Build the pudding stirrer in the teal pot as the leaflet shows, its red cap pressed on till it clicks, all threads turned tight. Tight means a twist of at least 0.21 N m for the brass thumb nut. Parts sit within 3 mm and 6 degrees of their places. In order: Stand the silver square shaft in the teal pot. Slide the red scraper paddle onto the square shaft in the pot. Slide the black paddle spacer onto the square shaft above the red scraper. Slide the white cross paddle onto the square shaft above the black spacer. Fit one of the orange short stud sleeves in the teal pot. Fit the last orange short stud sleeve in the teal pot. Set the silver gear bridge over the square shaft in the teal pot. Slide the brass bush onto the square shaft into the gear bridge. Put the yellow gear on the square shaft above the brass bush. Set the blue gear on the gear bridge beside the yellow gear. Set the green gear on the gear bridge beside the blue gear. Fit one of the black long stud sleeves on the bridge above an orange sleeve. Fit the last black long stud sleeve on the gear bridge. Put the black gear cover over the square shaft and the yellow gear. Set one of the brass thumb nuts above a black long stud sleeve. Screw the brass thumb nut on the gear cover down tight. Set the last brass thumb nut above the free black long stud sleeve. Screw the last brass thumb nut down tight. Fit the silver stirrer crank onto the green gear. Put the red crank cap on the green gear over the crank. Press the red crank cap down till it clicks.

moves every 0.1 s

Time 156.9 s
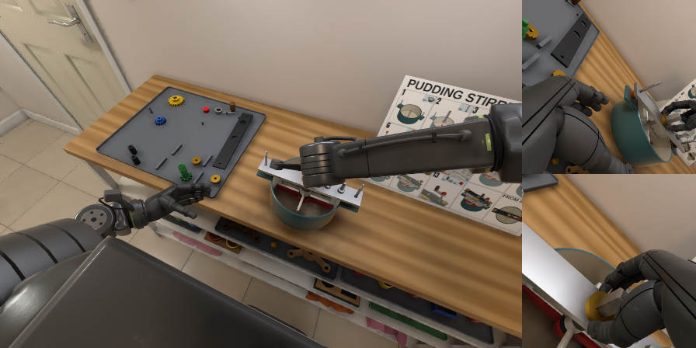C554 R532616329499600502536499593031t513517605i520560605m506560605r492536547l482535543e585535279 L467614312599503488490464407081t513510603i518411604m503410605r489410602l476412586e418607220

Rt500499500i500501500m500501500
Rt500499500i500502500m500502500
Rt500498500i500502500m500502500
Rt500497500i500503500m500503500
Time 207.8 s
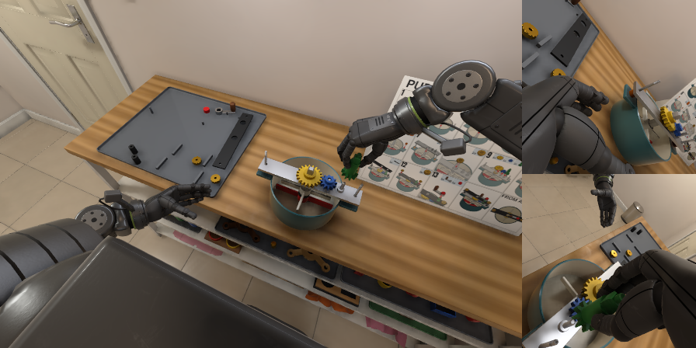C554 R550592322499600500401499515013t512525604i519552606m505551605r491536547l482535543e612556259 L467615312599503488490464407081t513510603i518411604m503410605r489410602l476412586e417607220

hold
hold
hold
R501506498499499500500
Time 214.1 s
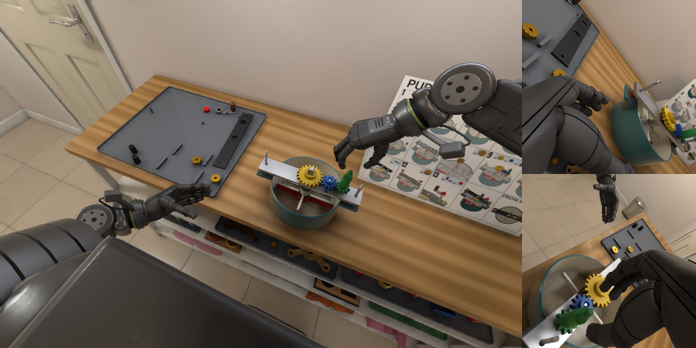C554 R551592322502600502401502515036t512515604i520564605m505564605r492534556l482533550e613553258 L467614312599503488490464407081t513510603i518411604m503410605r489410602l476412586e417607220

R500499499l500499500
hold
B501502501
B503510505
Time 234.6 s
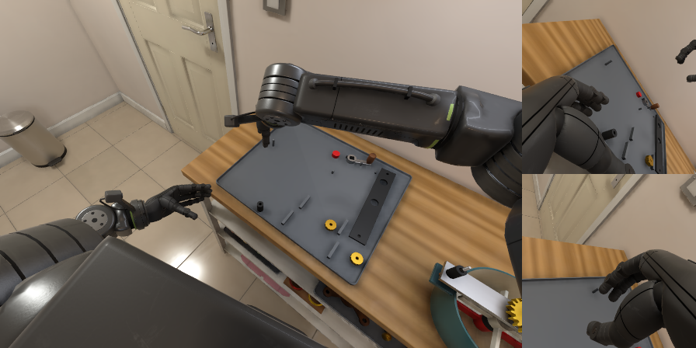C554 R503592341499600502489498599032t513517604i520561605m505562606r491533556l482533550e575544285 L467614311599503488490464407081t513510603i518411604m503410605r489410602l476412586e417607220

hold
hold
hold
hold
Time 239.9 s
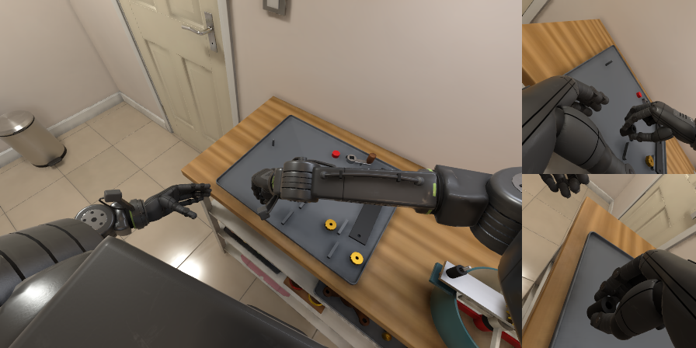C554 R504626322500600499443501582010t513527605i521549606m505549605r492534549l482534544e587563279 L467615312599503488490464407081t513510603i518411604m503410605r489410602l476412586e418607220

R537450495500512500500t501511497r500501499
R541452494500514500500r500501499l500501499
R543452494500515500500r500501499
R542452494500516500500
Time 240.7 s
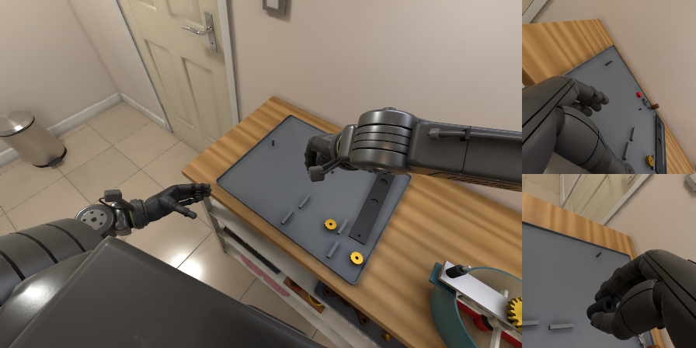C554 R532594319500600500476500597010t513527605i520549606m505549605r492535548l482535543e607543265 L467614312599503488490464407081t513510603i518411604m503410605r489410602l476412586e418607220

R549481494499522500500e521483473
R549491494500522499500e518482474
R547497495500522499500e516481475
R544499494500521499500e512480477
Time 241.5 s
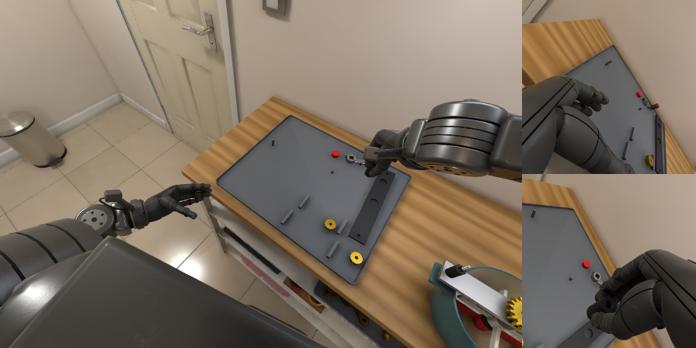C554 R557589317499600500516500599010t513527605i520549606m505549605r492535548l482535543e616534251 L467614312599503488490464407081t513510603i518411604m503410605r489410602l476412586e417607220

R500500499500500499500
hold
hold
B499498499
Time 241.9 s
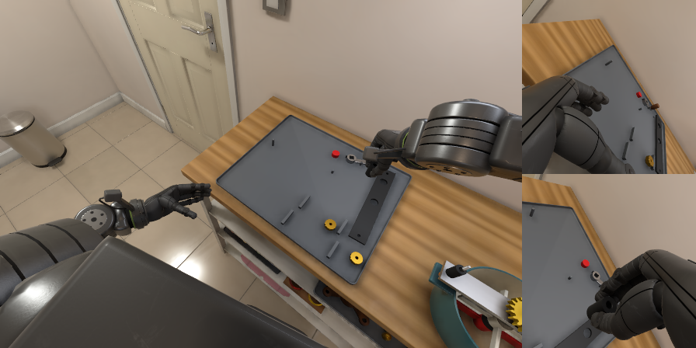C554 R557589317500600500516500599010t513527605i520549606m505549605r492535548l482535543e616533251 L467614312599503488490464407081t513510603i518411604m503410605r489410602l476412586e417607220

B497490496
R500499498 B495480491
B492469485
B488459481
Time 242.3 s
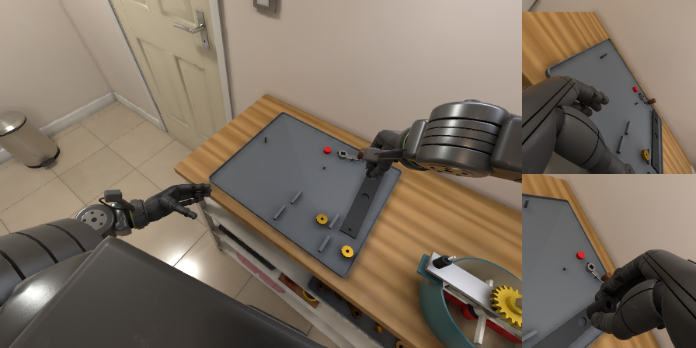C554 R558589316501600500516500599010t513527605i520549606m505549605r492535548l482535543e618533250 L468615311599503488490464407081t513510603i518411604m503410605r489410602l476412586e419607218

B485450477
B484444474
B483439471
B481436470
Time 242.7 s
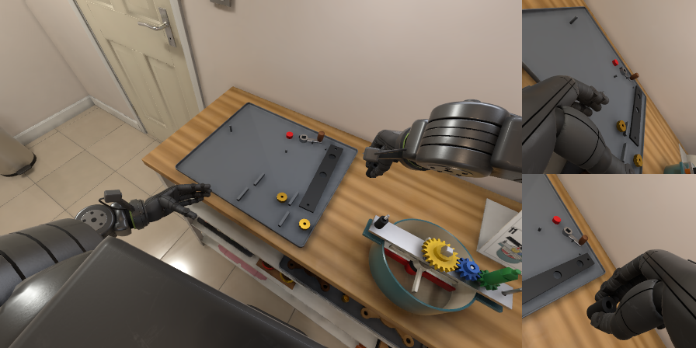C554 R557589316500600500516500599010t513527605i520549606m505549605r492535548l482535543e616533251 L467614311599503488490464407081t513510603i518411604m503410605r489410602l476412586e418607219

B480434469
B480435469
B481437470
B483441473
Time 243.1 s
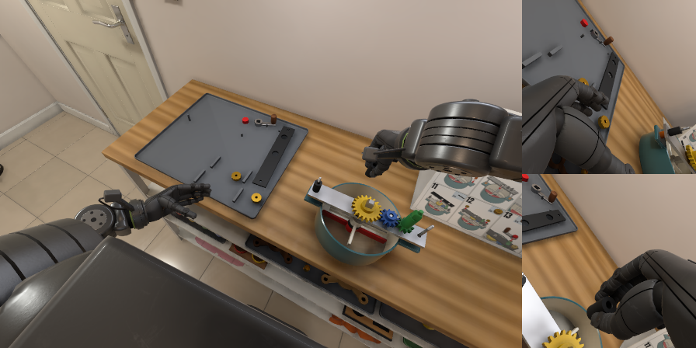C554 R557589317500600500516500599010t513527605i520549606m505549605r492535548l482535543e618533249 L466614312599503488490464407081t513510603i518411604m503410605r489410602l476412586e419607219

B485446475
B487454478
B489462482
B492472487
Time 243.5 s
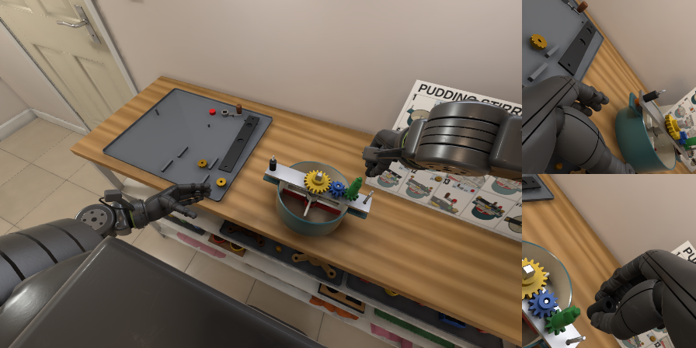C554 R557589317500600500516500599010t513527605i520549606m505549605r492535548l482535543e615533252 L466614312599504488490464407081t513510603i518411604m503410605r489410602l476412586e416607220

B495483492
hold
hold
hold
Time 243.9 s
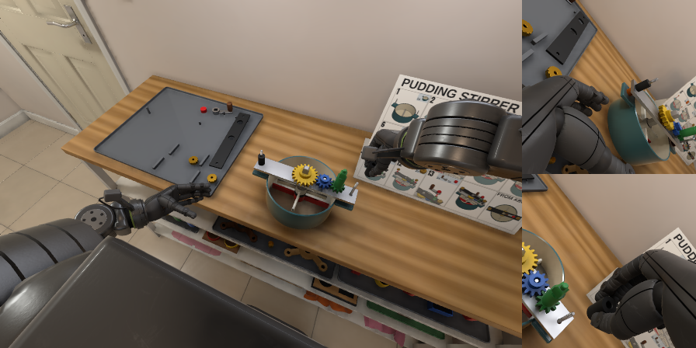C554 R557589317500600500516500599010t513527605i520549606m505549605r492535548l482535543e615533252 L466614312599503488490464407081t513510603i518411604m503410605r489410602l476412586e417607220

hold
hold
R502501497
R500509499501500501500
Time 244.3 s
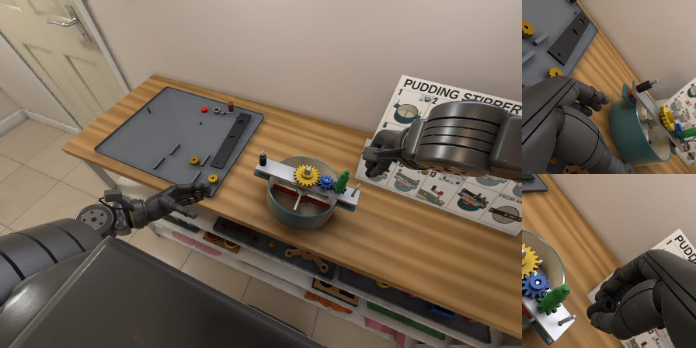C554 R557589317500600500516500599010t513527605i520549606m505549605r492535548l482535543e616533251 L467614312599503488490464407081t513510603i518411604m503410605r489410602l476412586e417607220

R499519501501500502500
R498526501501500502500
R499527500501500502500
R500519499
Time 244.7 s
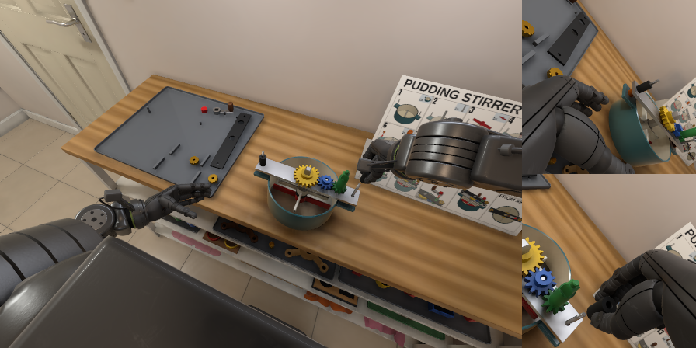C554 R557598317498600501516499599010t513527605i520549606m505549605r492535548l482535543e617540252 L467614312599503488490464407081t513510603i518411604m503410605r489410602l476412586e417607220

R500510499
hold
hold
R500499499
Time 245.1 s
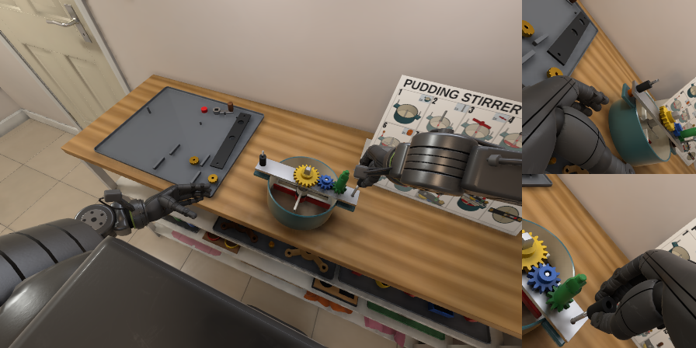C554 R557600317498600502516499599010t513527605i520549606m505549605r492535548l482535543e617540252 L467614312599503488490464407081t513510603i518411604m503410605r489410602l476412586e417607220

Rt500510497i499493497m500496499r500501499
hold
hold
R499499499
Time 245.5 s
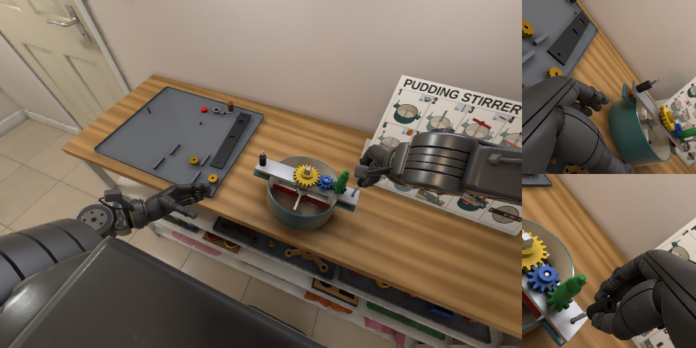C554 R557600317498600502516499599010t512527604i521548605m505550606r492536547l482535543e617540252 L467614312599503488490464407081t513510603i518411604m503410605r489410602l476412586e417607220

hold
hold
hold
R499501500500500497500t502510497i498495498m500495498
R498502501500500495500
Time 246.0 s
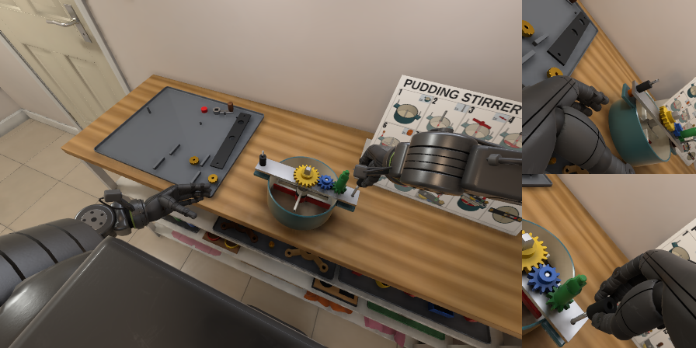C554 R557600317498600501516499599010t512527604i521549605m505550606r492536547l482535543e616540253 L467614312599503488490464407081t513510603i518411604m503410605r489410602l476412586e417607220

R497503501
R498504501
R500505500500500499500
R500505499
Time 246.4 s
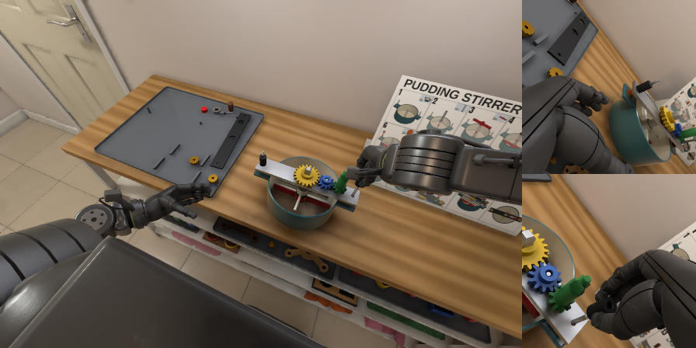C554 R556601318502600501516498599010t513527604i520549605m505549606r492536547l482535543e615540255 L467614312599503488490464407081t513510603i518411604m503410605r489410602l476412586e417607220

hold
hold
hold
hold
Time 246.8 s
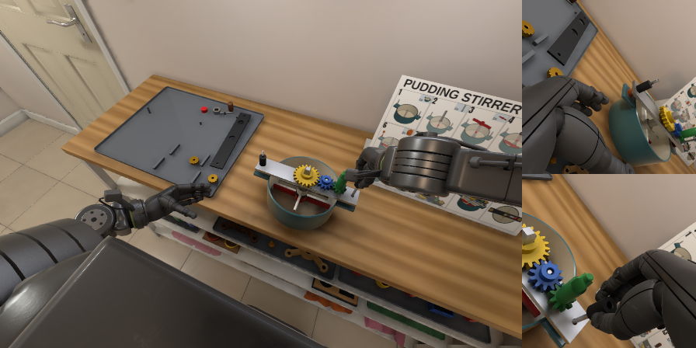C554 R556602318502600501516498599010t513527604i520549605m505549606r492536547l482535543e615541255 L467614312599503488490464407081t513510603i518411604m503410605r489410602l476412586e417607220

hold
hold
R500500499
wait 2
R500506498500500501500e500500500
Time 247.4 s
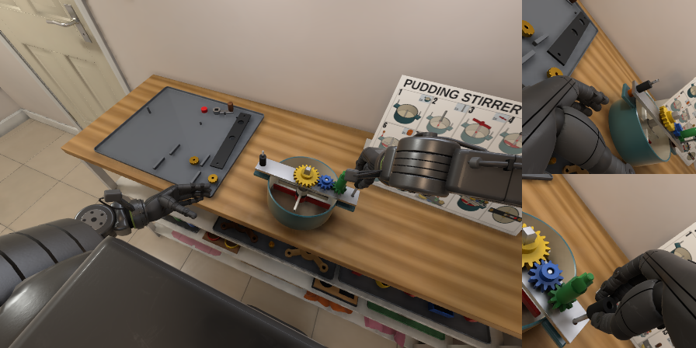C554 R556602318502600501516498599010t513527604i520549605m505549606r492536547l482535543e615541255 L467614312599503488490464407081t513510603i518411604m503410605r489410602l476412586e417607220

R501512498
R501517498500500501500
R501519499t502510497i499494498m499494497
R500520499500500501500
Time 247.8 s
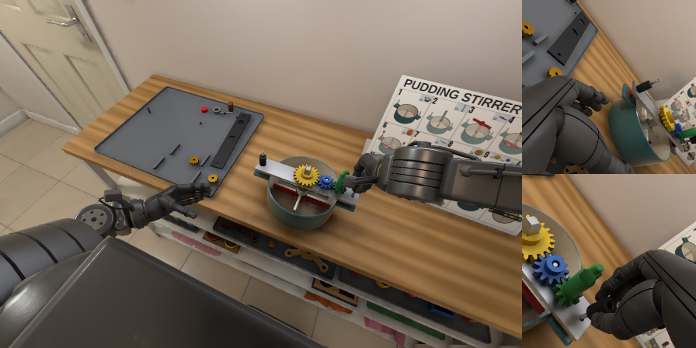C554 R556607318501600501516499599010t513527604i520549605m505549606r492536547l482535543e615543255 L467614312599503488490464407081t513510603i518411604m503410605r489410602l476412586e417607220

R500520499
R500515499m500496498
R500509499
hold
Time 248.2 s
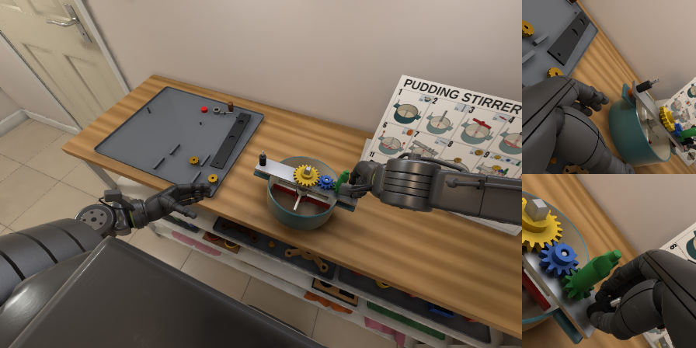C554 R556613318501600501516499599010t514527604i520549605m505549605r492536547l482535543e615547256 L467614312599503488490464407081t513510603i518411604m503410605r489410602l476412586e417607220

hold
hold
R500500499t500508498i499495499m500497499
Rt500503500i500498500m500499500
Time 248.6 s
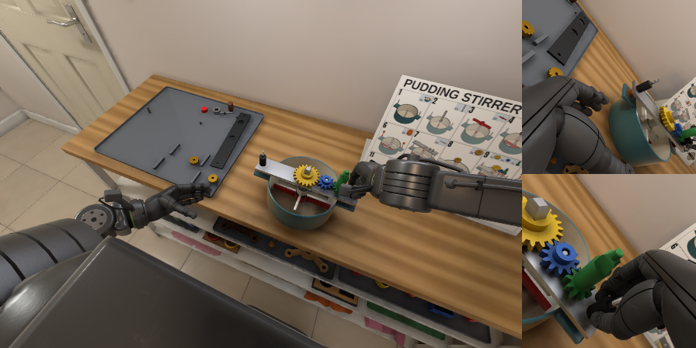C554 R556613318501600501516499599010t514527605i520549606m505549605r492536547l482535543e615547256 L467614312599503488490464407081t513510603i518411604m503410605r489410602l476412586e417607220

Rt500499500i500501500m500501500
Rt500499500m500501500
Rt500498499i500502499m500502499
Rt500498500i500503500m500502500
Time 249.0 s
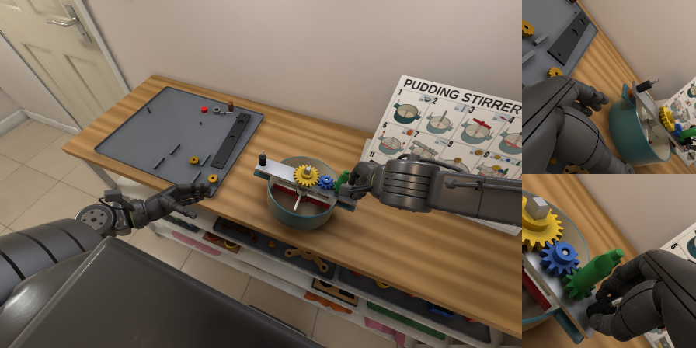C554 R556613318501600501516499599014t513524604i521551605m505551605r492536547l482535543e615547256 L467614312599503488490464407081t513510603i518411604m503410605r489410602l476412586e417607220

Rt500495500i500507500m500507500r500499501l500499501
Rt500492500i500510500m500510500l501498502
Rt500494500r500499505l500499504
Rt499497500i499504500r500499504l500499503
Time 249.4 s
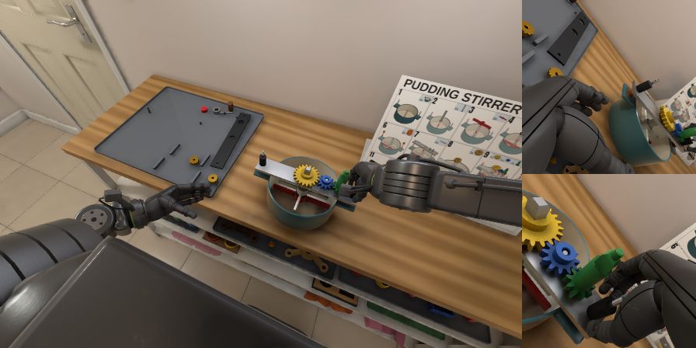C554 R556613318501600501516499599031t513517605i520561605m505561605r492534551l482533546e615547256 L467614312599503488490464407081t513510603i518411604m503410605r489410602l476412586e417607220

Rm501502500
Rr500499503l500500501
R500498499l500500501
R500488498l500500501
R500477498r500500502l500500501
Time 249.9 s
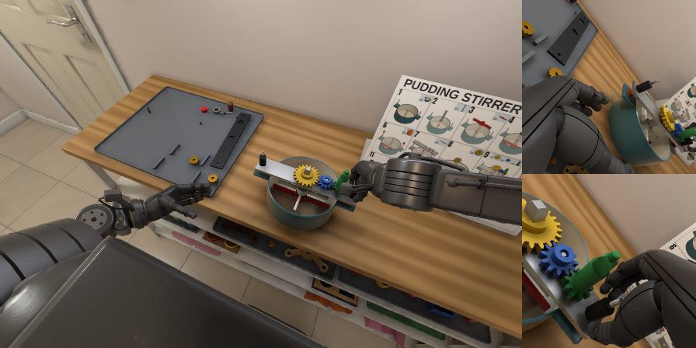C554 R556611318500600501516499599032t512517605i520561605m506562605r492533554l482533548e615547256 L467614312599503488490464407081t513510603i518411604m503410605r489410602l476412586e417607220

R500464499l500500501e502477495
R499457499l501500502e499473496
R499455499e499472495
R500459499
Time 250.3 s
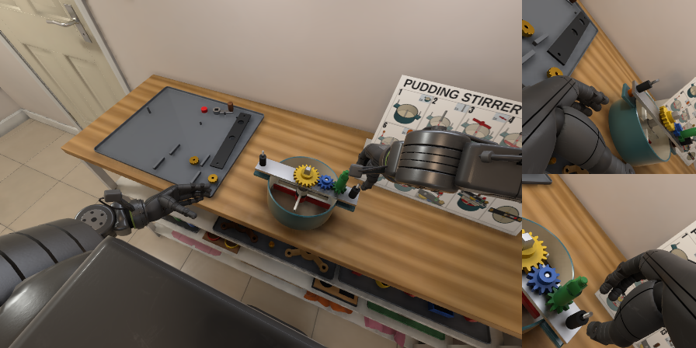C554 R556596318501600501516499599032t512517605i520561605m506562605r492533555l483533549e615537254 L467614312599503488490464407081t513510603i518411604m503410605r489410602l476412586e417607220

R500472499l500500501
hold
hold
hold
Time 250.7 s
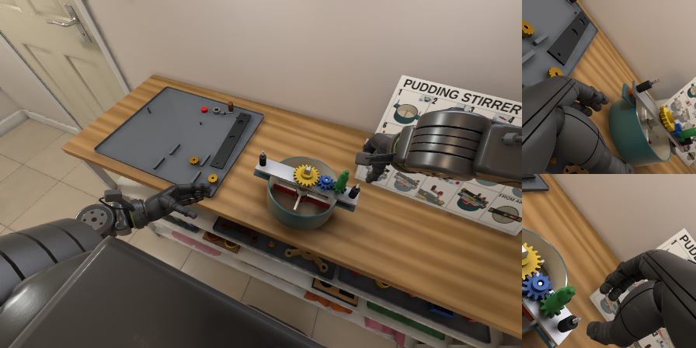C554 R556593318501600501516499599032t512517605i520561605m506562605r492533555l482533550e615535253 L467614312599503488490464407081t513510603i518411604m503410605r489410602l476412586e417607220

hold
B500501501
B503508509
B509521523
B515536539
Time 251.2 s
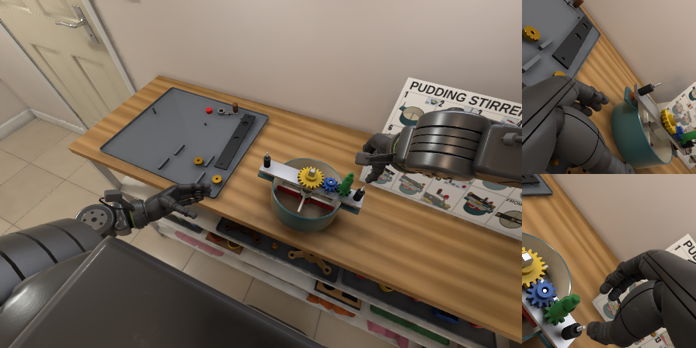C554 R556593318500600502516498599032t512517605i520561605m506562605r492533555l482533550e613535255 L466614312599504488490465407081t513510603i518411604m503410605r489410602l476412586e415607222

B519547551
B520553558
B520553558
R501498496 B518548552
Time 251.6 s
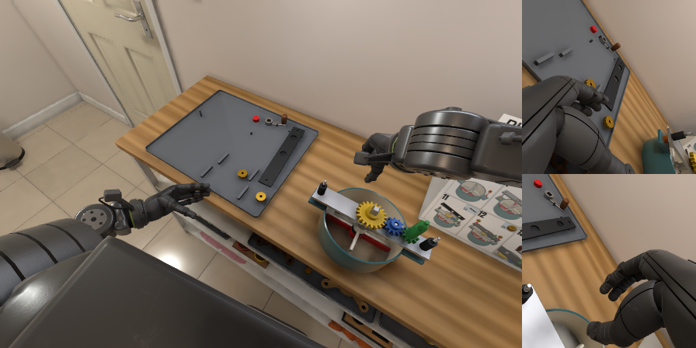C554 R556593317501600500516499599032t512517605i520561605m506562605r492533555l482533550e616535252 L467615311599503488490464407081t513510603i518411604m503410605r489410602l476412586e418607218

B515537541
B509523526
B503509511
hold
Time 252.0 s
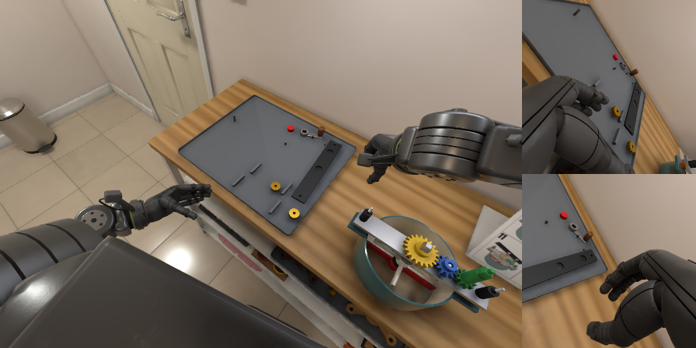C554 R557592317501600501516499599032t512517605i520561605m506562605r492533555l482533550e617535250 L468615311599503488490464407081t513510603i518411604m503410605r489410602l476412586e419606218

hold
hold
hold
hold
